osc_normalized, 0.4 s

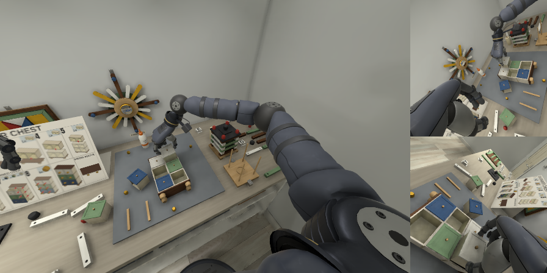R 579 -62 128, 10 -8 -99, -4 100 -9, 36, tips 15 12 124, 15 82 125, 6 45 63, -10 42 56, -22 42 51. L 421 250 365, 0 0 -100, -82 58 0, 23, tips 15 -27 124, 24 -66 126, 7 -66 125, -10 -40 66, -21 -40 59. Base. Head -26 42. Camera 126 -36 580, 67 -32 -66, -43 -90 0

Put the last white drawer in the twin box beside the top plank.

[0.032, -0.028, -0.042, 0.094, 0.096, 0.001, 0.56, 0.000, 0.000, 0.000, 0.000, 0.000, 0.000, 0.000, 0.000, 0.000, 0.000, 0.000, 0.000, 0.000, 0.000, 0.000, 0.000, 0.000, 0.000, 0.000, 0.000, 0.000, 0.52, 0.000, 0.000, 0.000, 0.000, 0.000, 0.000, 0.000, 0.000, 0.000, 0.000, 0.000, 0.000, 0.000, 0.000, 0.000, 0.000, 0.000, 0.000, 0.000, 0.000]
